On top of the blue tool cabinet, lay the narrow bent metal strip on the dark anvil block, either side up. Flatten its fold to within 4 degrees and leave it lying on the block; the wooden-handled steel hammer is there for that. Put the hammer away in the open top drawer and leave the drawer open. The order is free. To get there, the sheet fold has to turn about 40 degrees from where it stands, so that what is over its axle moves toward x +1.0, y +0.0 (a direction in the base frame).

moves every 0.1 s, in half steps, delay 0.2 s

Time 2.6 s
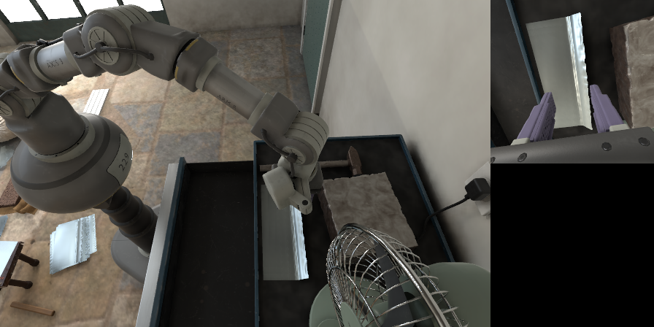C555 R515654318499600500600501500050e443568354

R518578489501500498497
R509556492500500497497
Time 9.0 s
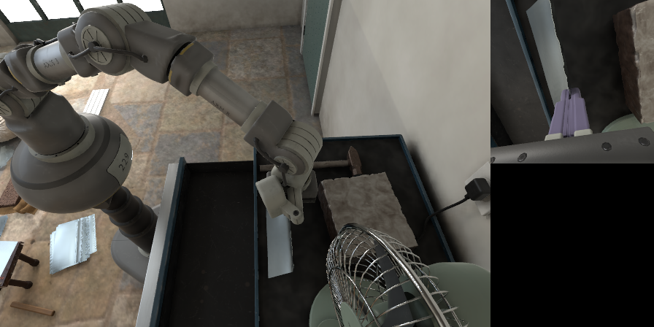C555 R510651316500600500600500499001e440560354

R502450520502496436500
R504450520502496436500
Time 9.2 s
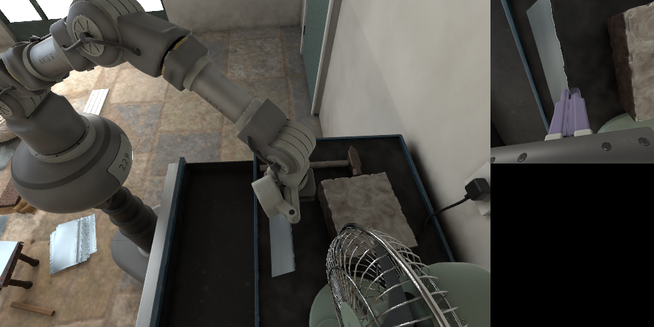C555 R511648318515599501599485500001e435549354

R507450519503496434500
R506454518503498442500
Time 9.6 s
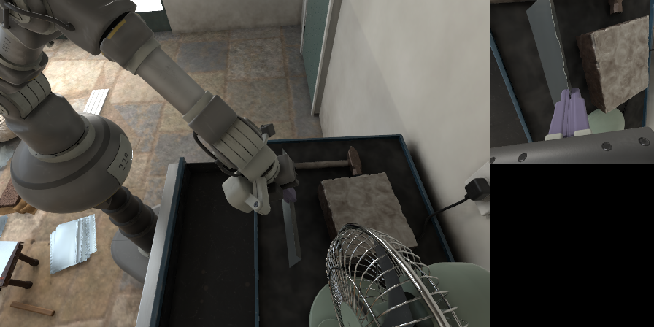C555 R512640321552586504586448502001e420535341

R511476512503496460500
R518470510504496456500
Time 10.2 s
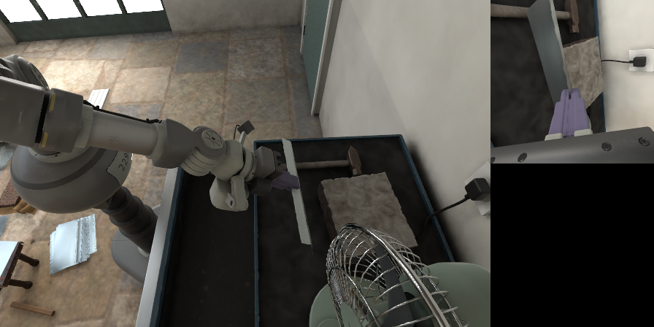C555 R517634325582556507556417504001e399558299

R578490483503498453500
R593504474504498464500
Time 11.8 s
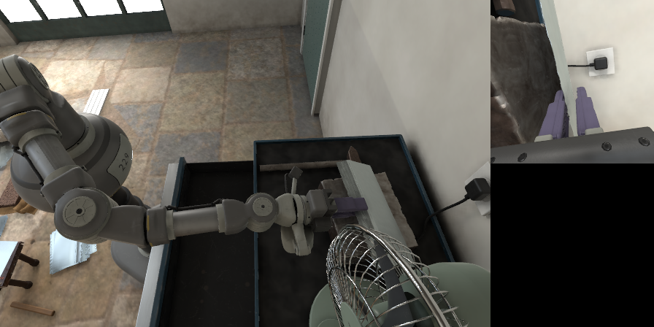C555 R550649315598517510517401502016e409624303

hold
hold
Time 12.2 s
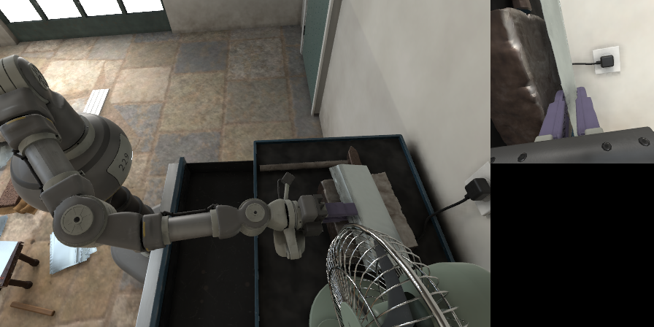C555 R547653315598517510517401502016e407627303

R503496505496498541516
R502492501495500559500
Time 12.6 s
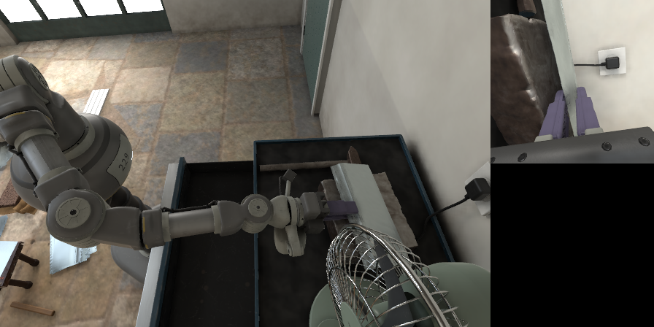C555 R549652317593534511534406504029e415604301

R480492493494502563509
R473470501494500563500e581352670
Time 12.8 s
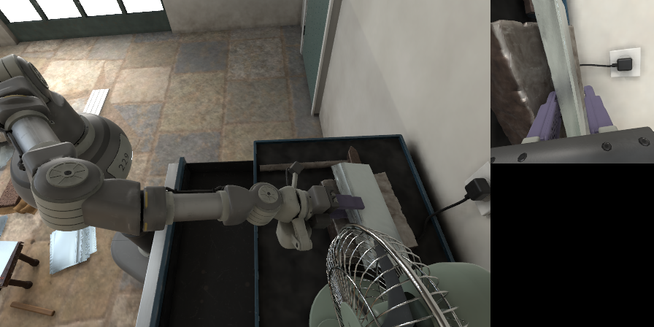C555 R549652317588547510546412506035e423584310

R473448513492498559500e564394660
R476434535484484552500e546430631
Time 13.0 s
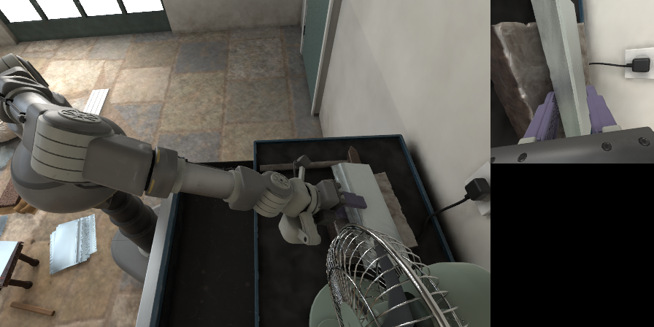C555 R547652317578562510561421507043e430570323

R475446557477464549500e533466597
R474466570472442542500
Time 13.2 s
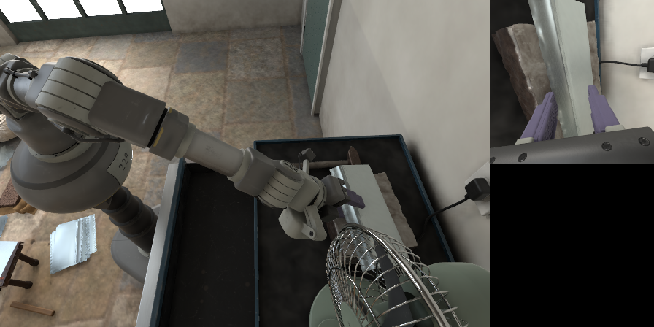C555 R545647317567574509573432510044e434563334

R473482574469428536500
R471492580467418532500
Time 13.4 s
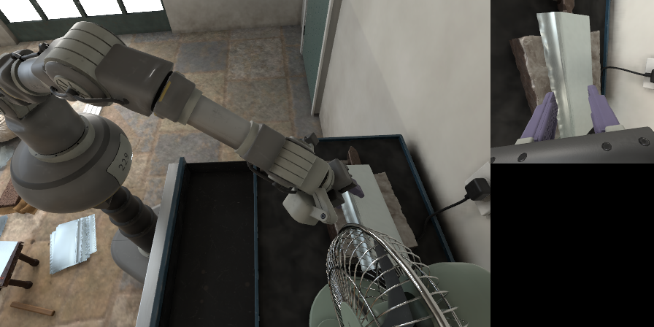C555 R543642323555583511579444523044e436561341

R470500585468412531500
R468508586470412529500
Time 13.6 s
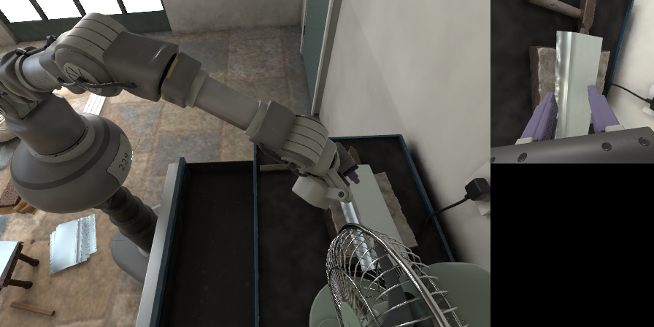C555 R541641329544589514577455545044e438563344

R468516586471414528500
R470524587472418526500
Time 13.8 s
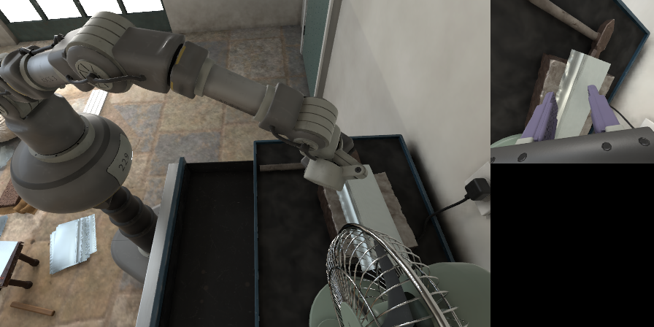C555 R538640336532594515565467568044e440565348

R470534590472422526500
R473546587474428525500
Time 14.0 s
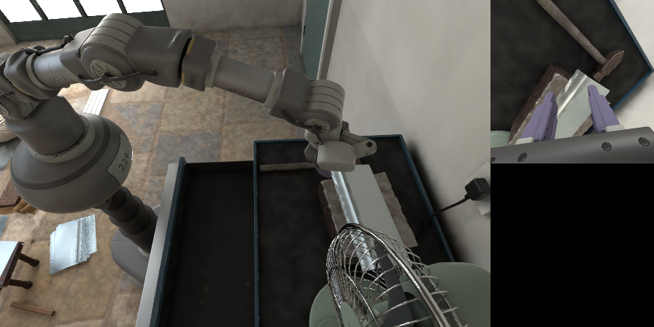C555 R536642344521597513547478585044e443568353

R474558583478434523500
R479574561483450517500
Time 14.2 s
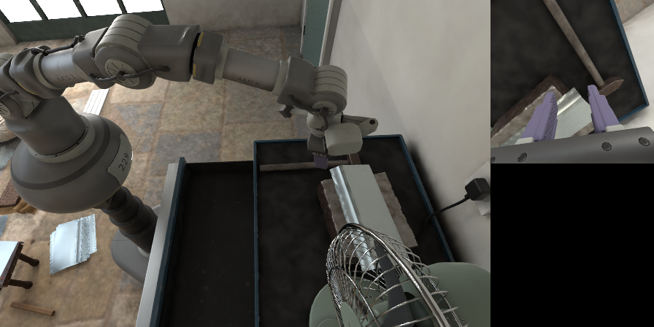C555 R533645351511599508527489596044e445572359

R487586536491470511500
R493572515
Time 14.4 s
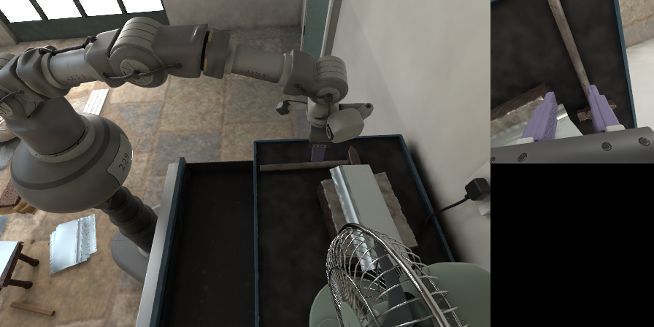C555 R531650358503600503508497600044e447577364

hold
R499512502
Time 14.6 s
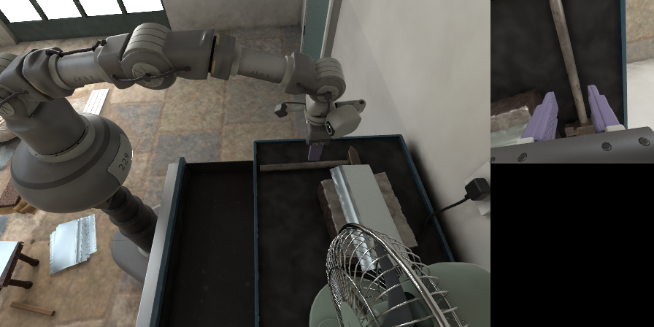C555 R530658361500600500500500600044e447582365

hold
hold
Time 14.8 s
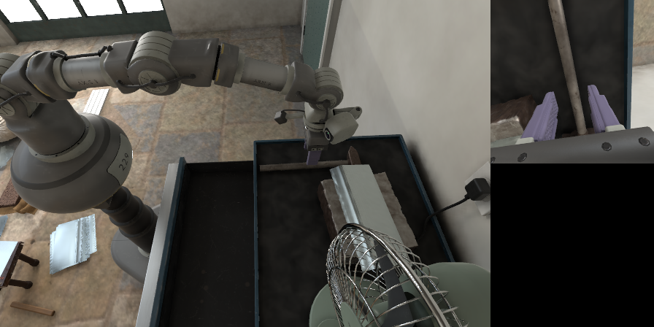C555 R530661361500600500500500600044e448583365

R500536500
R500568500
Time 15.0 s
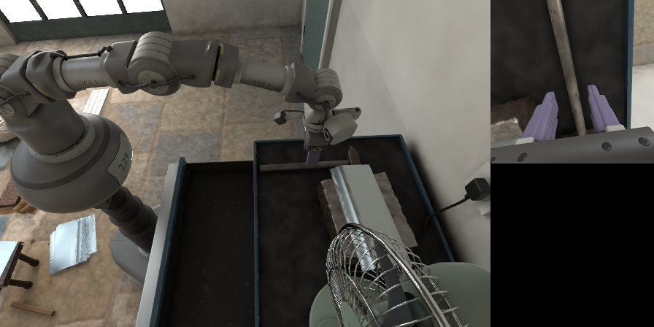C555 R530661361500600500500500600044e448583365

R500580500
R500562500
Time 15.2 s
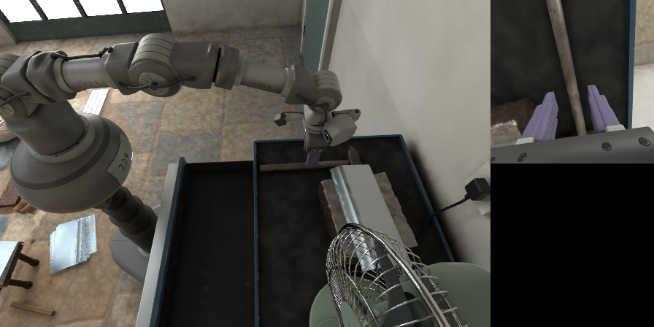C555 R530666361500600500500500600044e448587365

R500534500
hold
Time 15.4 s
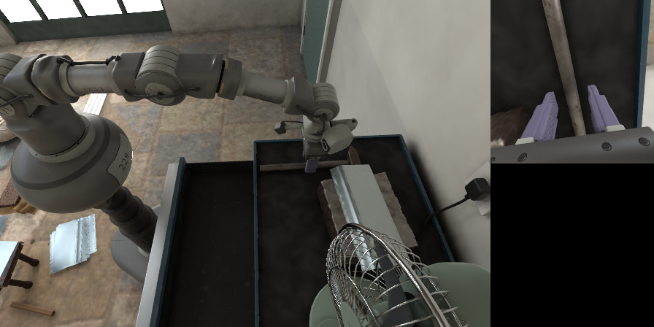C555 R530672361500600500500500600044e448592365

hold
R500500500500500500460
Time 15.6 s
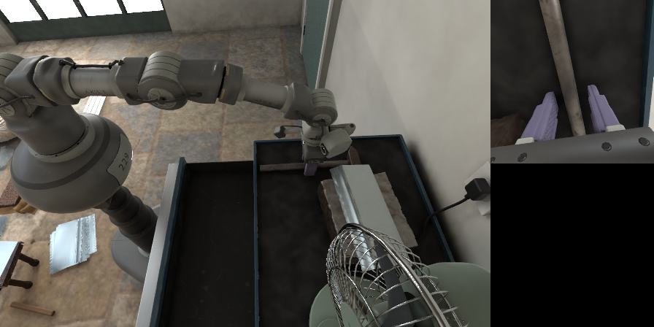C555 R530674361500600500500500600044e448594366

R497500500500500500460
R497500500500500500460
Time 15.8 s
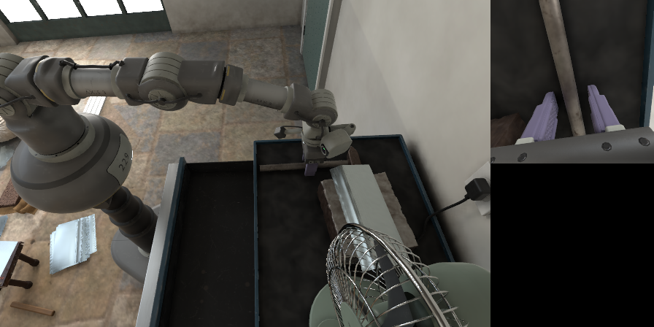C555 R530674361500600500500500600044e448594366

hold
R500498500500500500470
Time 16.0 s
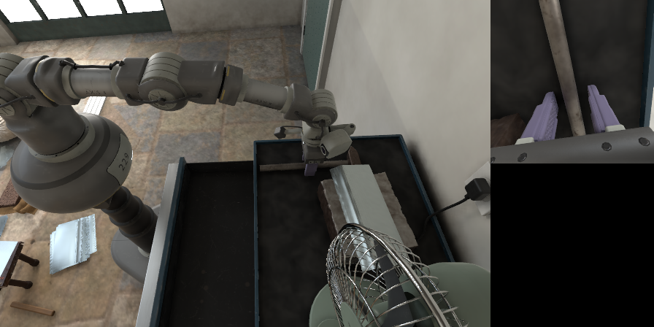C555 R530674361500600500500500600030e448593366

hold
hold
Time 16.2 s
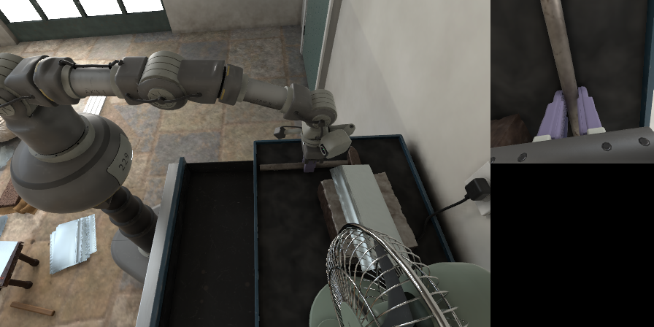C555 R530674361500600500500500600019e448593366

hold
hold
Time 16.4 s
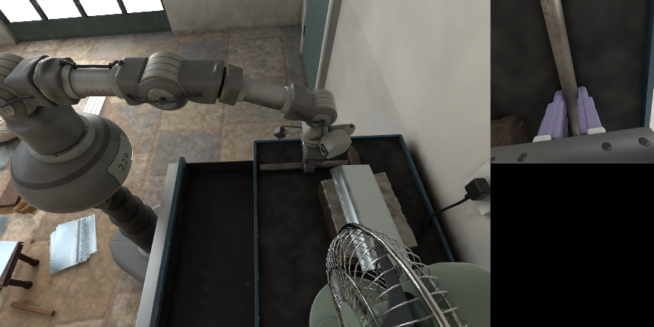C555 R530674361500600500500500600019e448593366

R500498500
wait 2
R487484500
R469474500
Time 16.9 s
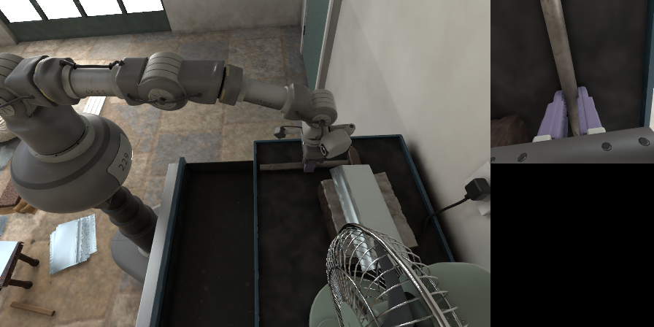C555 R530674361500600500500500600019e448594366

R438472499
R411478500
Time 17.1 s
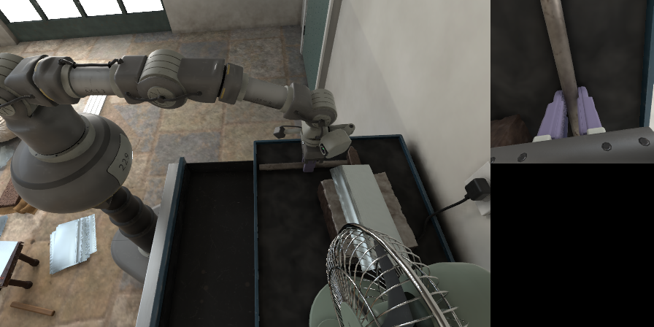C555 R528673361499600500500500600019e448587365

R399488501
R402494501
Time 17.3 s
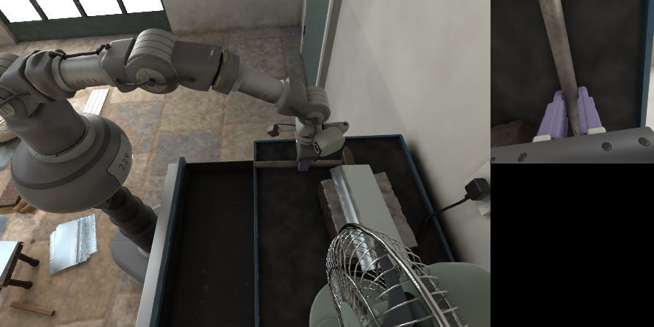C555 R521671361500600500500500600019e446574364

R419500499
R438508499499500502521
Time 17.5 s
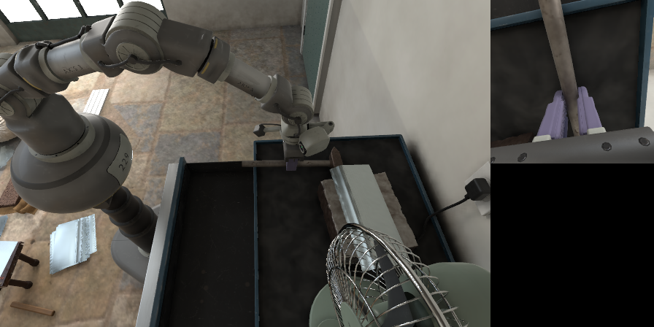C555 R513671361501600500500500600019e443564364

R460508500
hold
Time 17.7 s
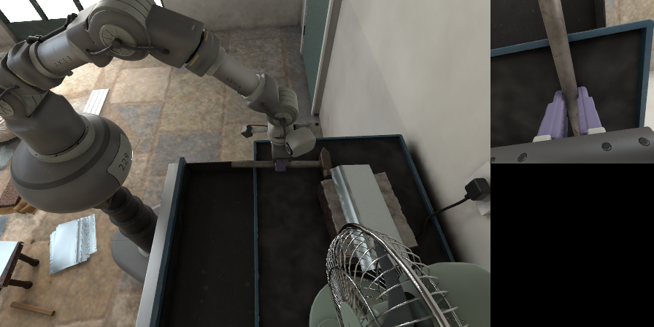C555 R507671361502600500500500600019e441559363

hold
hold
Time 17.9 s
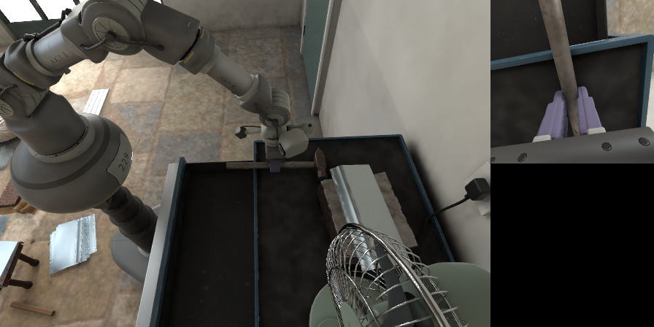C555 R505672361501600500500500600031e440557364

hold
hold
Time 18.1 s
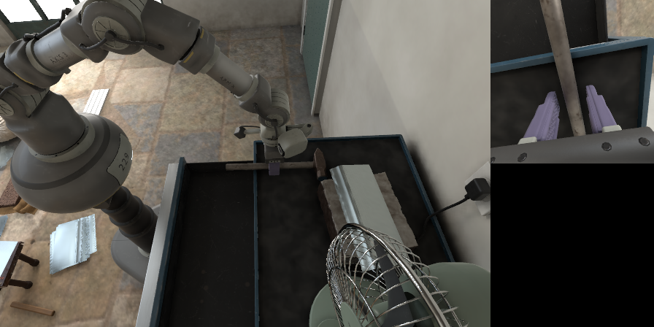C555 R504672361500600500500500600040e440558364

hold
R543502500
R582504499
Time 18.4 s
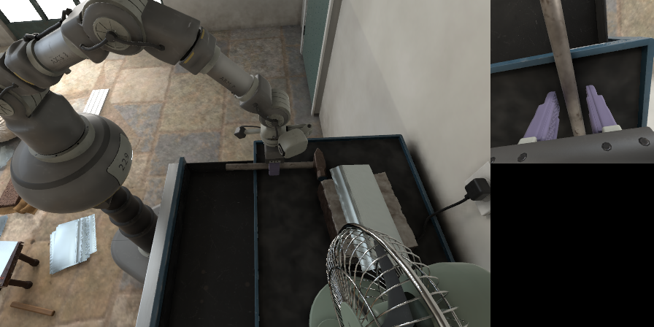C555 R504672361500600500500500600040e441558364

R615508501
R616508499
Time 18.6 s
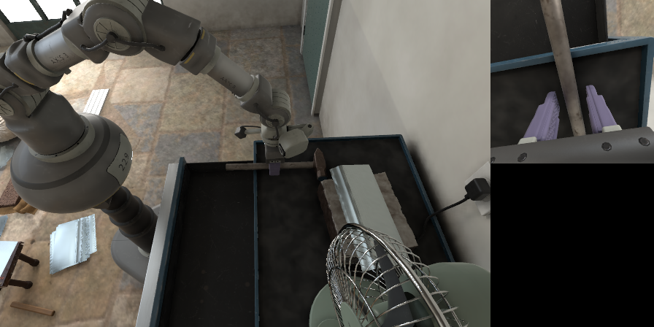C555 R510672361500600500500500600040e443563364

R595508500
R568510500
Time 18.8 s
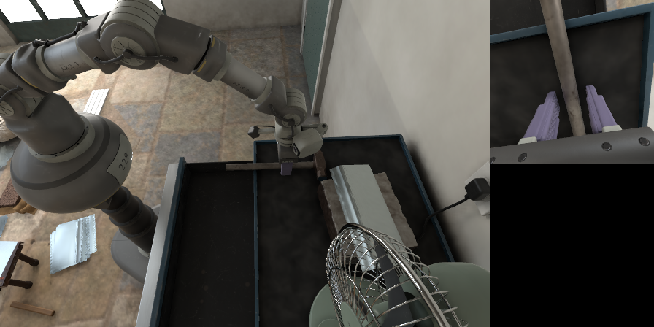C555 R518673361499600500500500600040e446575365

R538508501
hold
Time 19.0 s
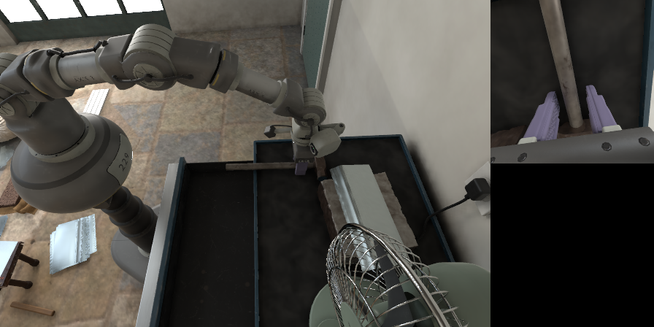C555 R527674361499600500500500600040e448588365

hold
hold
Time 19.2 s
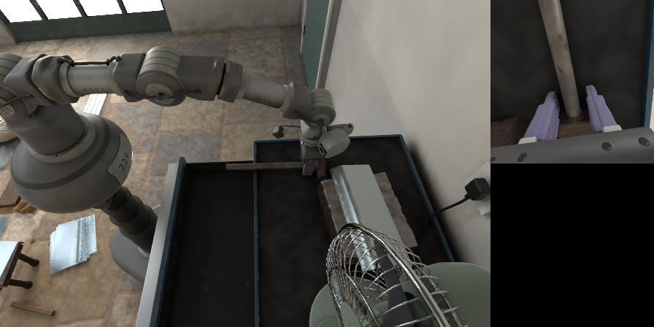C555 R530674361499600500500500600040e448594366

hold
R501500498500500497500
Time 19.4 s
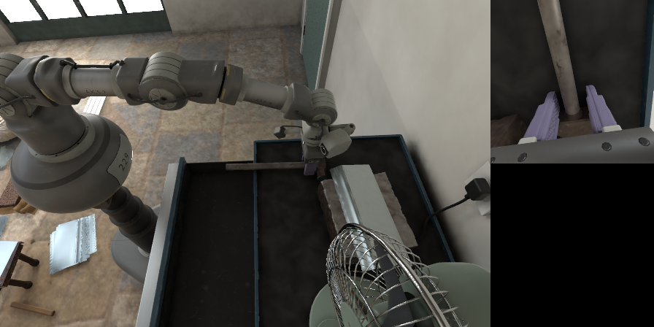C555 R530674362500600500500500600040e448594366

R503500497501498496500
R503498497501498496460
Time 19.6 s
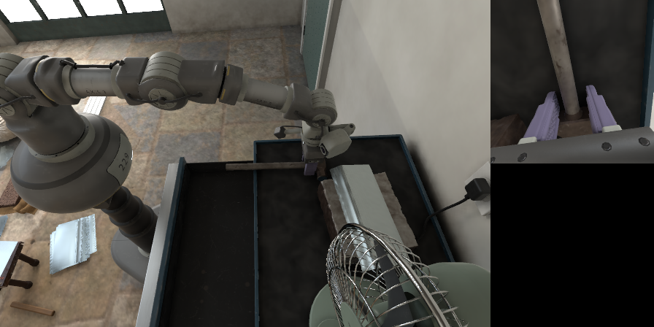C555 R530675362500600500500500600040e448593366

hold
hold
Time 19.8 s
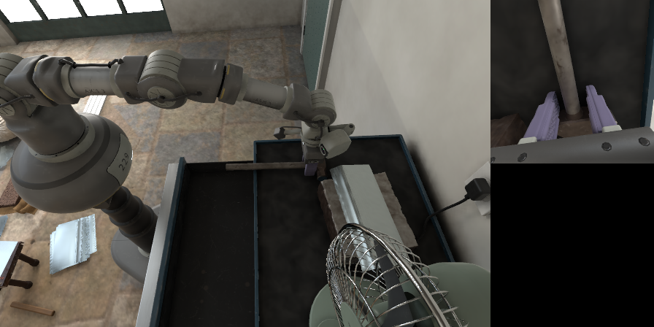C555 R530675361502600500499500600040e448592365

hold
hold
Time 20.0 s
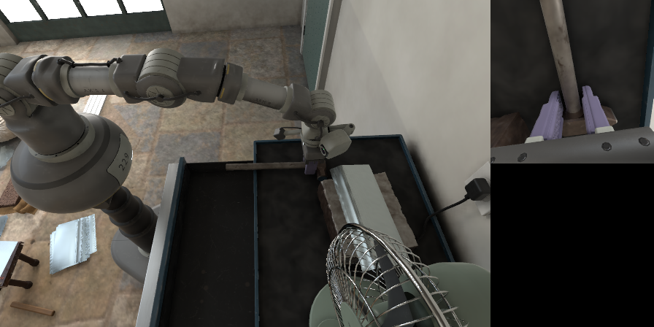C555 R530674361502600500499500600019e448591365

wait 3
R499478510
R497452519500500500500
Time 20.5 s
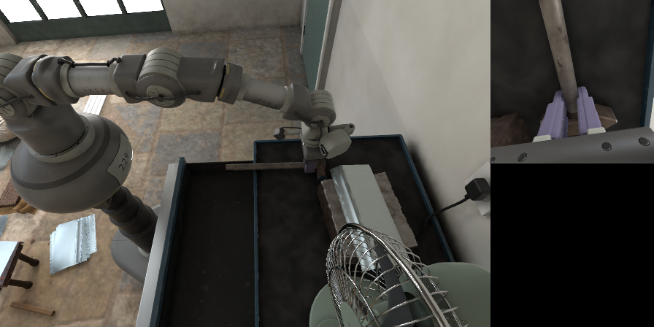C555 R530674361502600500499500600019e448591365

R499414526501502498500
R500384521505506494500
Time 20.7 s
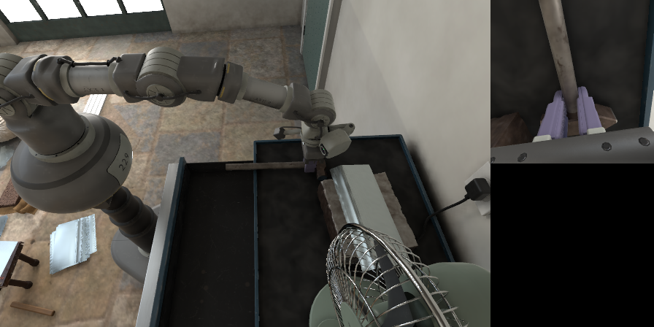C555 R530672362502600500499500600019e448589366

R511368512518516476500
R521362503532528459500
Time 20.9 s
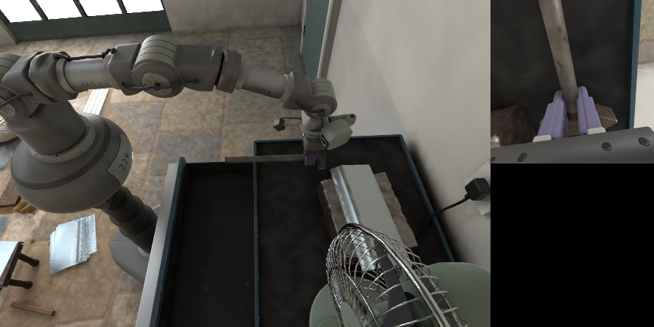C555 R530664365503600501500499600019e447581367

R526366494543538447500
R529376488547542442500
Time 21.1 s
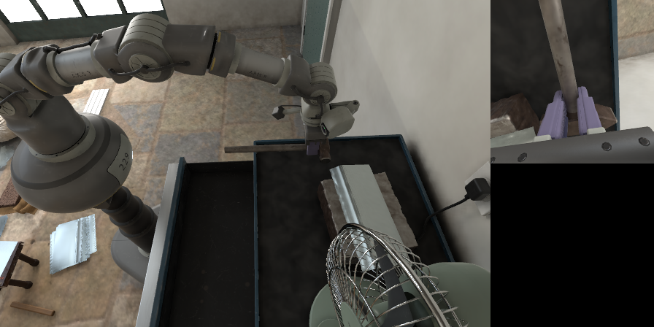C555 R533653366514599509507490599019e444567363

R534394482551544441500
R536406476552546436500
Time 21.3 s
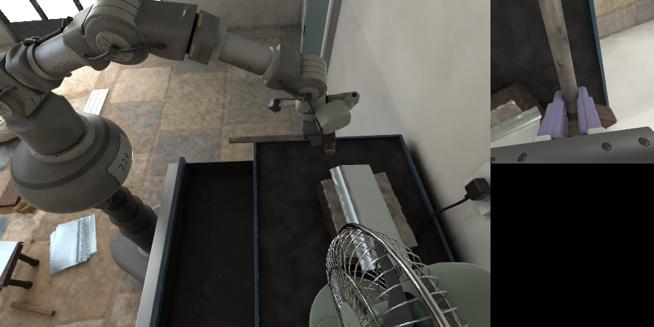C555 R535642365533593519516474595019e438555357

R537422469554548433500
R533432465554548433500
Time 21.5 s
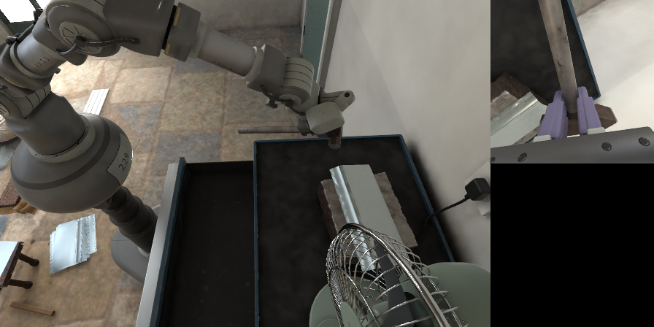C555 R539634364552581527522456587019e432549348

R531442461556548435500
R532442454557548433500e439698298
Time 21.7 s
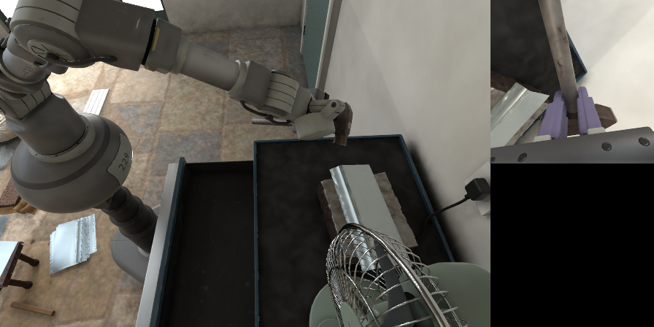C555 R543629361575559530523435572019e427550334

R531436445557550430500e448734342
R532432441554554428500e464742404
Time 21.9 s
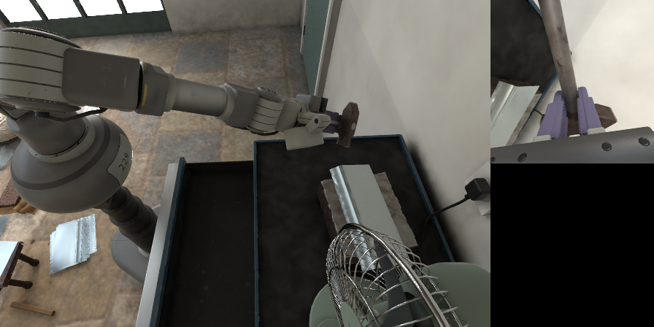C555 R546625358588539526519420557019e423564316

R529440441545562436500e490716468
R530458447530574449500
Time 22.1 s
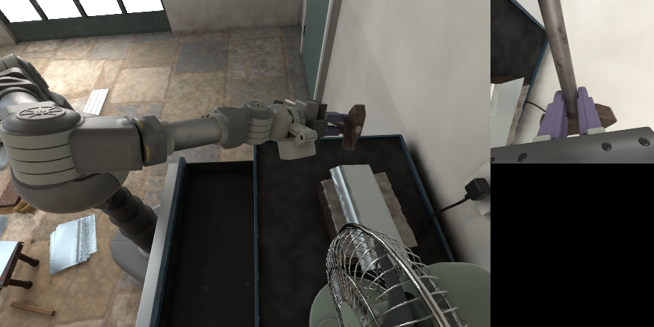C555 R548621354596522518512412545019e420584306

R530474452517588467500
R528484461508598481500
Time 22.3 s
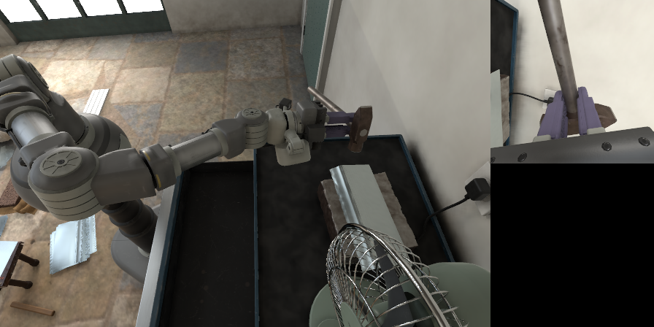C555 R551617349600505499505406533019e421600307

R524488468502602491500e605524648
R519490474500602497500e605514679
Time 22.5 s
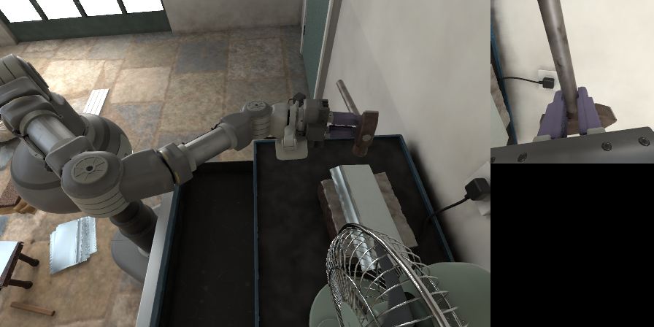C555 R554615345596499471508404528019e428605315

R511492481500588500500e586508679
R501494493500556500500
